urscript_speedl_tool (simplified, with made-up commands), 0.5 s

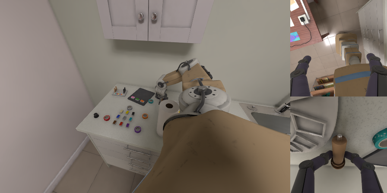R 149 587 705, 16 82 55, -96 0 28, 21, tips 0 -19 145, 0 18 146. L -335 155 -92, 0 100 0, 49 0 87, 126, tips 0 75 146, 0 -74 147. Base. Head -61 38. Camera 611, 0 62 78, 100 0 0

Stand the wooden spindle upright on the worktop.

right: speedl(in_tool([-0.018, 0.049, -0.069, 0.14, -0.11, -0.65]), a=5)
right: rq_move(243)
right: set_thumb([0.000, 0.000, 0.000])
right: set_index([0.000, 0.000, 0.000])
left: speedl(in_tool([0.000, 0.000, 0.000, 0.00, 0.00, 0.00]), a=5)
left: rq_move(0)
left: set_thumb([0.000, 0.000, 0.000])
left: set_index([0.000, 0.000, 0.000])
set_base([0.000, 0.000, 0.000])
set_head([0.00, 0.00])
